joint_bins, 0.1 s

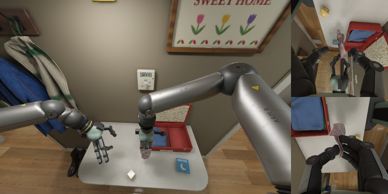R joints 104 8 -111 112 -67 6 12, 405 14 257, 0 0 -100, -100 -2 0, 0, tips 0 -7 142, 23 7 145, 0 11 146, -23 9 145. L joints 111 76 -124 129 -48 16 -36, 391 204 292, 0 -57 -82, 100 0 0, 49, tips 0 34 145, 23 -103 129, 0 -32 147, -23 -102 129. Torso joints 886. Base. Camera 140 7 823, 77 4 -64, 5 -100 0

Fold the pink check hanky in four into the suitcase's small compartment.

124 122 126 124 130 124 124 0 128 128 128 128 128 128 128 128 128 128 128 128 128 128 128 128 128 128 128 100 128 128 128 128 128 128 128 128 128 128 128 128 128 128 128 128
